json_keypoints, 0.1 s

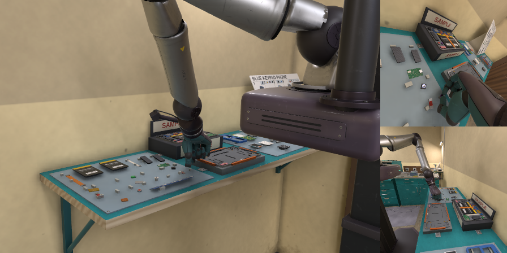R 457 -20 12, 0 0 -100, 50 -86 0, 0, tips 18 36 106, 19 54 107, 7 43 68, -9 40 60, -21 40 55. Base. Camera -255 677 355, 70 -68 -21, -69 -72 3
{"arm": {"points": [456.7, -21.0, 132.4, 451.9, -11.7, 12.4, 462.0, -29.0, 12.4], "thumb": [17.8, 35.9, 106.0], "index": [19.3, 53.8, 107.2], "middle": [6.8, 43.5, 68.1], "ring": [-9.4, 40.3, 60.3], "little": [-20.7, 39.7, 54.6]}, "base": [0.0, 0.0, 0.000]}

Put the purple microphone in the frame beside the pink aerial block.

{"arm": {"points": [455.9, -21.2, 144.9, 451.0, -12.1, 24.9, 461.0, -29.4, 24.8], "thumb": [17.8, 39.8, 104.9], "index": [19.8, 50.9, 105.7], "middle": [6.8, 43.5, 65.9], "ring": [-9.5, 40.3, 58.9], "little": [-20.7, 39.6, 53.1]}, "base": [-0.1, 0.1, 0.000]}
